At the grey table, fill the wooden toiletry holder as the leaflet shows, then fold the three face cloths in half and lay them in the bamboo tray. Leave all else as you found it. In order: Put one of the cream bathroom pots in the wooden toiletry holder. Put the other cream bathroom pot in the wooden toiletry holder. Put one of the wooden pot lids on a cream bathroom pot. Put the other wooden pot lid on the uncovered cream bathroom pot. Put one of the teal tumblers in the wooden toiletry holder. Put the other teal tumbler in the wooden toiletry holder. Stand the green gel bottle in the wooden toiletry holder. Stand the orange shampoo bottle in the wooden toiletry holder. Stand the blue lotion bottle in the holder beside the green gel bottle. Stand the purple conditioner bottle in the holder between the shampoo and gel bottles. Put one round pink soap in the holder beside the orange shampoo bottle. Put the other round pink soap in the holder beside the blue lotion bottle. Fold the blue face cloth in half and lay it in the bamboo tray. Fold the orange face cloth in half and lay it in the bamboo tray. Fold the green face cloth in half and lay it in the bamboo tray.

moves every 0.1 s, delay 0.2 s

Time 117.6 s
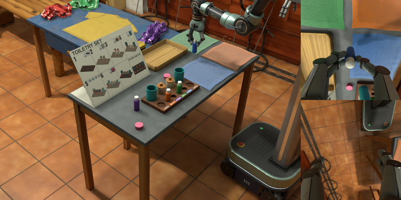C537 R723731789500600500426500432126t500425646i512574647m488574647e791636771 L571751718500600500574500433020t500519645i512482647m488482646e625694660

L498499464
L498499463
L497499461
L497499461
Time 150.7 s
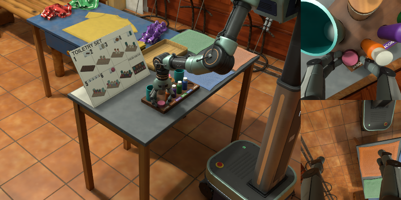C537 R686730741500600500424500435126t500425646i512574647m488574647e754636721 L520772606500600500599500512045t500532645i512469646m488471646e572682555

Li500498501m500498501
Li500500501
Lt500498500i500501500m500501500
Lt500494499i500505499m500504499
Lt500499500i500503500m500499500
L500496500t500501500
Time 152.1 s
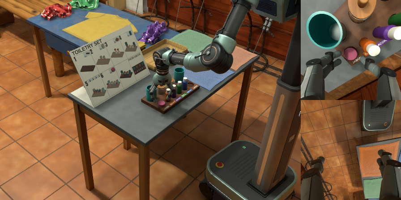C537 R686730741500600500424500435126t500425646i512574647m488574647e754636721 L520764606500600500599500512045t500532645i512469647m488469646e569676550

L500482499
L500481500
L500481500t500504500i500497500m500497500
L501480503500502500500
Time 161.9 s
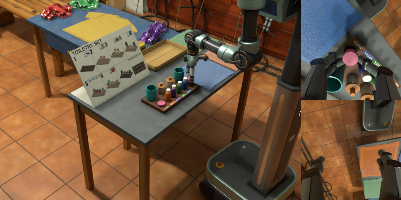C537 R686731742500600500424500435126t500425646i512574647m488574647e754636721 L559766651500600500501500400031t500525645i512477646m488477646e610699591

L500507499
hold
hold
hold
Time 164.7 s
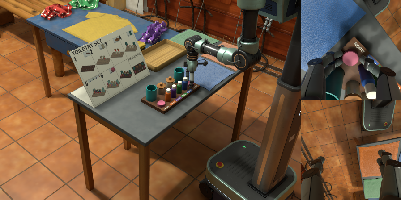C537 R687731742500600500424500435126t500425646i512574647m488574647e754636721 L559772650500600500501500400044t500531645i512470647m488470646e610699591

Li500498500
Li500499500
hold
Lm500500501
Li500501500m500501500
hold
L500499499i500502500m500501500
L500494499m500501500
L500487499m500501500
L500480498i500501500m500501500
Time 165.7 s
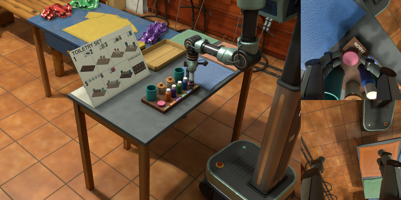C537 R686731742500600500424500435126t500425646i512574647m488574647e754636721 L559772650500600500501500400047t500532645i512468647m488468647e610699591

L500475498
L500473499m500501500
L500473499
L499473499
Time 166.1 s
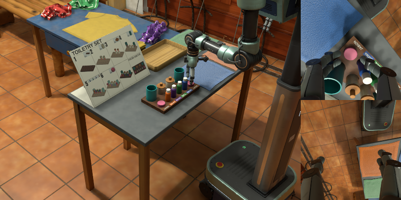C537 R687731742500600500424500435126t500425646i512574647m488574647e754636721 L559763650500600500501500400046t500532645i512469647m488468647e611699590

L499475499
L499478499
L500483498
L500491498
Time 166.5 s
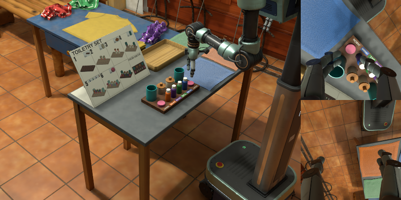C537 R686731742500600500424500435126t500425646i512574647m488574647e754636721 L559752650500600500501500400046t500532645i512469647m488469647e611699591

L500497499
hold
hold
hold
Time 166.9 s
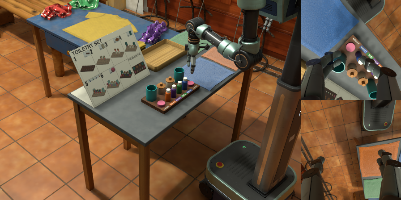C537 R686731742500600500424500435126t500425646i512574647m488574647e754636721 L559748650500600500501500400046t500532645i512469647m488469647e611699591

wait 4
B496500503
B484499512
L500499497500500501500 B468497523
B456496530
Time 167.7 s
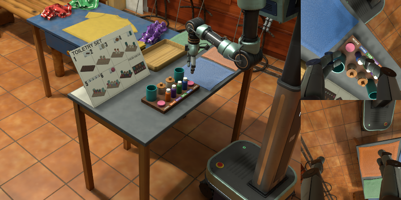C537 R686731741500600499425500434126t500425646i512574647m488574647e754636721 L560749648501600500503500400046t500532645i512469647m488469647e614699588

B451496533
B454497532
B465497525
B483499512
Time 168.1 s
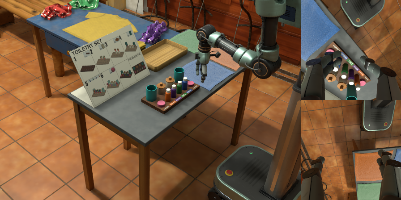C537 R690730727500600500431500427126t500425646i512574647m488574647e759635716 L574748623499600500512500401046t500532645i512469647m488469647e632698570

hold
hold
hold
hold
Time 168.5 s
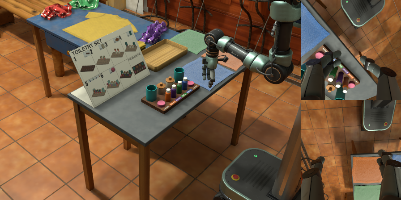C537 R690731727500600499433500426126t500425646i512574647m488574647e760636714 L575749620500600500514500401046t500532645i512469647m488469647e635699567

hold
hold
hold
hold
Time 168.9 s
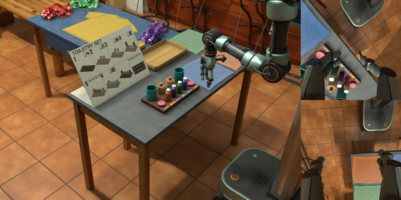C537 R690730726500600500433500426126t500425646i512574647m488574647e760636715 L576748619499600500514500401046t500532645i512469647m488469647e635698567

hold
R496500499500502500500t500501500i500499500m500499500 L499500502500499499500t500502500i500499500m500499500
R492501497500505500500t500510500i500490500m500490500 L499500504501498499500t500504500i500497500m500497500
R489502496499507500500t500512500i500488500m500488500 L500500506501497499500t500503500
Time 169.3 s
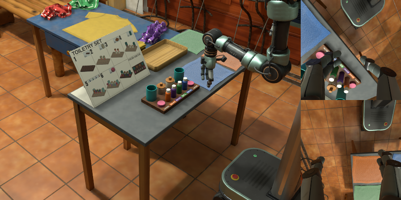C537 R689731726500600500432500426126t500425646i512573647m488573647e760639713 L575749620500600500515500401046t500532645i512469647m488469647e635699568

R488503495499507500500t500511500i500489500m500489500 L500500507501496499500
R486504496499507500500t500508499i500490499m500490499 L498500508501496499500
R484504496499508500500t500506500i500489500m500489500 L497501509502496498500
R482504495499509500500t500506500i500489500m500489500 L498501510502496498500
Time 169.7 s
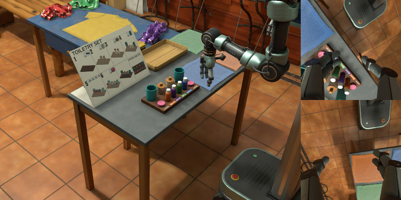C537 R683733725500600497424498435101t500440646i512557647m488557647e758662700 L575749624502600502520501402051t500535645i512466646m488466647e634699571

R482504495499510500500t500506500i500488500m500488500 L498501510501495498500
R481505495498511501500t500507500i500489500m500489500 L498500511501495498500
R480506495498511501500t500508500i500489500m500489500 L498500512502495498500
R479506494499512500500t500508500i500488500m500488500 L498501513502494498500
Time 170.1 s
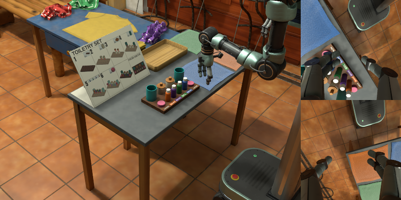C537 R676735723499600495416496446083t500446646i512546647m488546647e748678691 L574749628505600503527502404051t500535645i512466646m488466647e631699574

R479505494499512500500t500509500i500495500m500495500 L498501514502494498500
R477506494498513500500t500509500i500495500m500495500 L498501515502494498500
R477506495498513500500t500509500 L498501514502494498500
R477506494498513500500t500505500i500499500m500499500 L497501514502494498500
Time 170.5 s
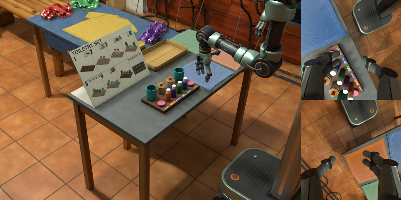C537 R667738721497600492407495463063t500456646i512537647m488537647e735689683 L573750635507600506535503406051t500535645i512466646m488466647e629699579

R476507494498513501500t500505499i500494499m500494499 L497501515502493497500
R475507494498514501500t500503500i500499500m500499500 L498501516503493497500
R475507494498514500500t500505499i500496499m500496499 L498501516503493497500
R475507494498514500500t500502500i500501500m500501500 L498500516502493497500
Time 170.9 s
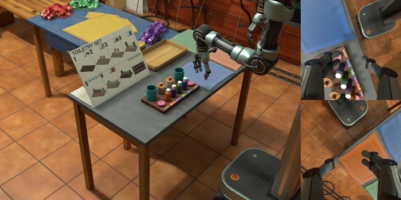C537 R656741719495599490402493482053t500463645i512533646m488533646e721695678 L572751642510599510544505411051t500535645i512466646m488466647e625698583

R474507493498514501500 L498500517502493498500
R475507494498514501500 L498501516502493498500
R475507494498515501500 L498501516502493497500
R475507494498515500500i500501500m500501500 L498501516502493497500
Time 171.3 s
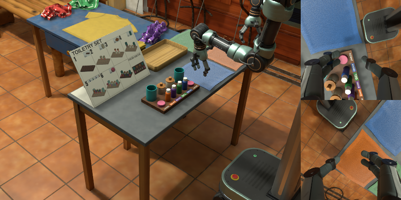C537 R644745717492599487400493504051t500465645i512533646m488533646e709698673 L571751650513598514554505416051t500535645i512466646m488466647e622697588

R474507494497514500500 L497501517503493498500
R474507494497514501500 L497501517503493498500
R475507494498514501500 L498501516502493497500
R476507494498514501500 L499501515502493497500
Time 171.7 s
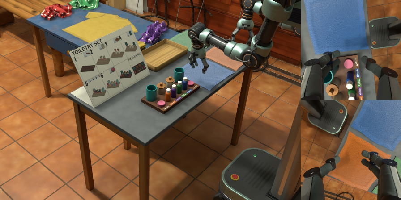C537 R633748714489598485404493526052t500465645i512534646m488534646e698698670 L570752657515597519563506422051t500535645i512466646m488466647e619696592

R476507494498514501500 L498501516502494498500
R477506494498513500500 L498503515502494498500
R478506494498513500500 L498506514502494498500
R477506495498513501500 L498511511501495499500
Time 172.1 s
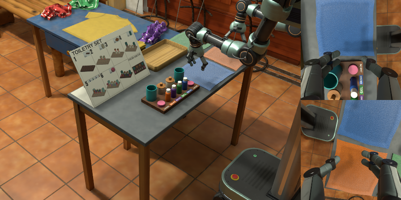C537 R621752712485598484412494548052t500465645i512534646m488534646e690697668 L569754665517596524571504430051t500535645i512466646m488466647e616695596

R479506495498512501500 L498513508500497501500
R479508495499511501500 L498515505499499501500
R481510495499510500500 L498515503499499501500
R483513495499507500500 L498515501499499502500
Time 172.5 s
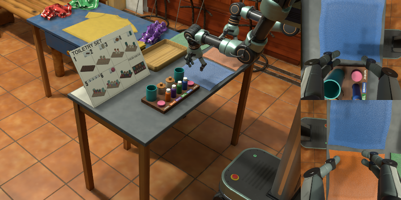C537 R612755710482597485421495561052t500465645i512534646m488534646e683696667 L568760669516596524574504432051t500535645i512466646m488466647e614693598

R484517496500504500500 L499515500498500502500
R487518497501502500500 L500512501
R490518498501501500500 L500511501499500501500
R492518498501501499500 L500511500499500502500
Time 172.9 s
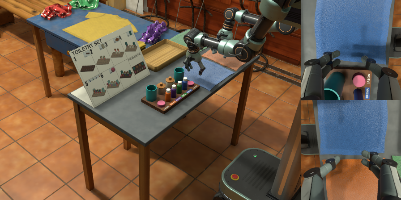C537 R605763709482597486426496567052t500465645i512534646m488534646e677694668 L567766670514597522574504433051t500535645i512466646m488466647e612692600

R492516498 L499510501
R493513498501500500500 L499509501499500501500
R494511498 L499507500
R497506499501500500500
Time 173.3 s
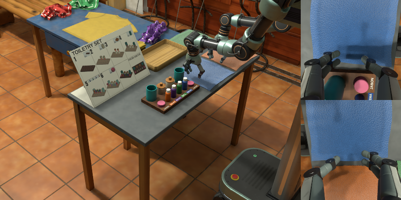C537 R601770708483598487426496567052t500465645i512534646m488534646e673692670 L566771670513597520574504433051t500535645i512466646m488466647e610692602

L501500499
R501499499
hold
hold
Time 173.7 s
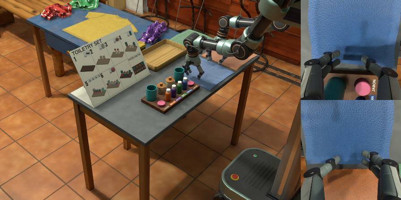C537 R600772708483598487426496567052t500465645i512534646m488534646e672692670 L566772670512597520574504433051t500535645i512466646m488466647e610691602

hold
hold
hold
R502498499 L501498500
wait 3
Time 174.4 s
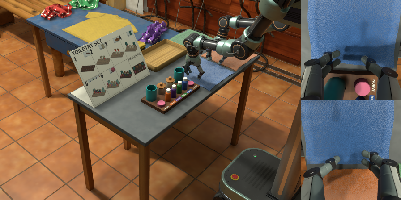C537 R601772708483598487426496567052t500465645i512534646m488534646e672692670 L566772670513597520574504433051t500535645i512466646m488466647e610691602

R501502500 L501502499
R501505500 L501504499
R501506499 L501505499
R500505499 L501505499
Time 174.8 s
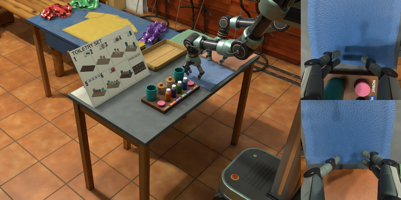C537 R601773708483598487426496567052t500465645i512534646m488534646e672692670 L566773670513597520574504433051t500535645i512466646m488466647e610691602

R500504499 L501504499
R501503499 L501503499
hold
hold
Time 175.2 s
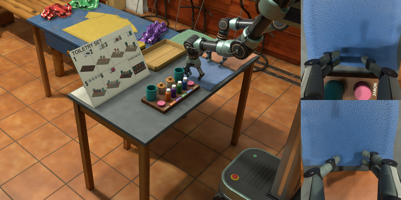C537 R601775708483598487426496567052t500465645i512534646m488534646e672691671 L566775670513597520574504433051t500535645i512466646m488466647e609691603

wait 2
R500501499 L500501500
R500502499 L501502500
R500501499 L501502500
R500501499 L501501500
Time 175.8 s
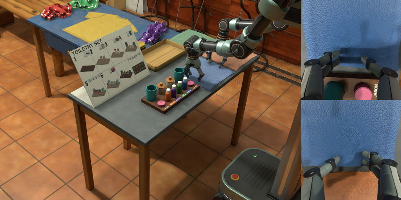C537 R601776708483598487426496567052t500465645i512534646m488534646e671691671 L566776670512597520574504433051t500535645i512466646m488466647e608691603

R500502499 L501501500
R500502499 L501502500
hold
hold
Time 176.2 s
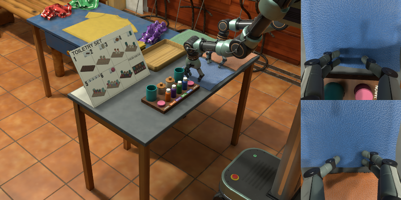C537 R600777708483598488426496567052t500464645i512534646m488533646e671691672 L566777671512597520574504433051t500535645i512466646m488467646e608690603

Rm500501501
Rt500501500
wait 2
Rt500503500i500498500m500498500 Lt500497500i500502500m500501500
Rt500508499i500494499m500494499 L502502500t500492499i500506499m500505499
R500502499t500515497i500489498m500489498 Lt500485497i500511498m500511498
Rt500522494i500484496m500482496 Lt500478494i500516497m500517497
Rt500521494i500485497m500481496 L501502499500500501500t500479494i500515497m500518497
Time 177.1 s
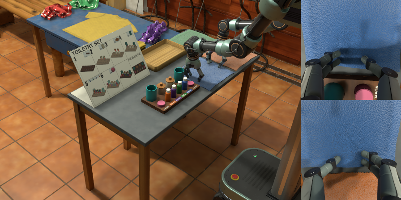C537 R600777708483598488426495567043t500470645i512529646m488531646e671691672 L566777671512597520574504433044t500531645i512471646m488468646e608690603

R502502498500500500500i500488498m500484497 Lt500485496i500512498m500517497
Rt500507499i500492499 L503501497500500500500i500508499m500513498
Rt500500502i500497501m500494500 L504502497t500499501i500503500m500508499
R503502498500500500500t500497503i500500502m500496501 Lt500502503i500501501m500505500
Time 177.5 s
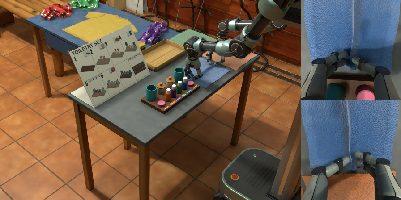C537 R600777708482598488426495567008t500490639i512513643m488516643e671691672 L566777671511597520574506433008t500510639i512486643m488483644e608690603

R502502498t500496503i500502502m500498501 L503502498500500500500t500505504i500499502m500502501
R502502497500500500500i500501501m500498501 L503503498t500503503m500503501
R502503497t500497502
R502503497500500500500t500501500i500498500m500496500 L503503498500500500500t500498500i500502500m500505500
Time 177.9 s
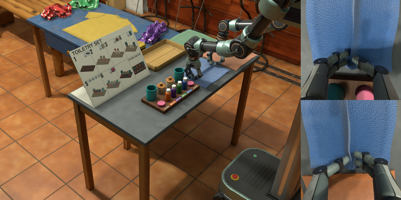C537 R600777708482598489426494567011t500487642i512514645m488516645e671691672 L566777671510597521574507433010t500512643i512486645m488484645e609691603

Rt500504499i500496499m500494499 Li500503499m500506499
R502503497500500500500t500510496i500491497m500489497 Lt500493497i500507498m500509498
Rt500513495i500489496m500486496 L503504497500500499500t500490496i500509497m500511497
R503502497500500501500t500513495m500486496 L504503497t500487494i500511496m500514495
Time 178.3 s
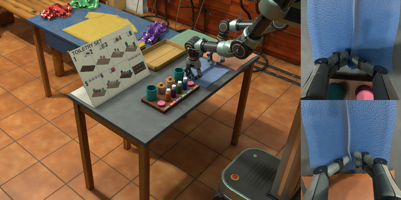C537 R600777708481598490426493567007t500489642i512512644m488515645e671691671 L566777671509597522574508433008t500511643i512488645m488485645e609691603

Ri500490497m500486496 L504503497500500500500t500488494i500510496m500515495
R503503498t500513494i500490496 Lt500488494i500510496
R503503498500500500500i500489497 L503503497500500500500m500514495
Ri500490497m500486495 Lm500514495
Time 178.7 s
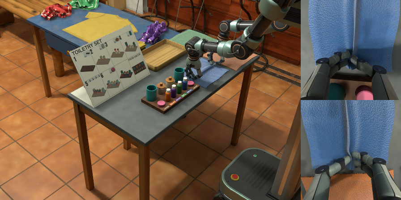C537 R600777708479597490426491567003t500491642i512509643m488512645e672692670 L566777671509597523574509433002t500508642i512491644m488487645e610691602

R503503498500500500500t500514493 L503504497500500500500t500488494i500510496
hold
hold
hold
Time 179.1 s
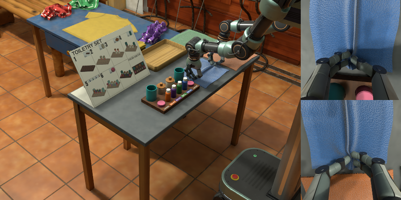C537 R600777708478597491426490567002t500490643i512508643m488511645e673692670 L566777671508597524574510433002t500508642i512491644m488488645e611692602

hold
R503501499 L503501497500500499500
R503498499499500500500 L502498497500500498500
R503495499i500490496 L501495497
R502491500499500500500 L500492497501501499500t500487494
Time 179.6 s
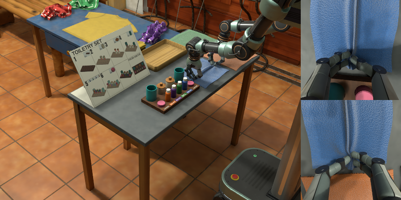C537 R600777708478597490426490567001t500490643i512508644m488510645e673692669 L567777671509597524574510433001t500508642i512491644m488489645e611692601

R501489500499500501500t500515493m500488495 L501489498501501499500i500510496
R501487501499500501500 L500487498501500499500m500512495
R502487500 L500486499501500499500i500511496m500513495
R501485501499500501500m500487495 L500486499501500499500
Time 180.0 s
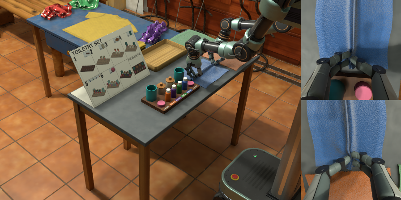C537 R600773708478597489426491567001t500491643i512508644m488509645e675693668 L567773671511596525573509433000t500508642i512491644m488489645e612693600

R501485501i500489496 L500485499501500499500
R501484501499499501500 L500485499501500499500t500486493
R500484500499499501500t500516492i500488495 L500484499501500499500i500511495m500513494
R501484500499500501500m500487494 L500484499501500499500
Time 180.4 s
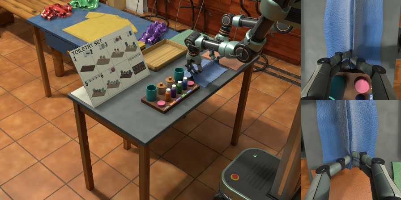C537 R600766708476596487426491567001t500490643i512508645m488509645e676693668 L566767671512596526573509433000t500508642i512492645m488490645e613693599

R501483499498500501500 L500483499501500499500
R501483500 L500482499501500499500
R500482501499500501500 L499482500501500498500
R499482501499500502500 L499483500
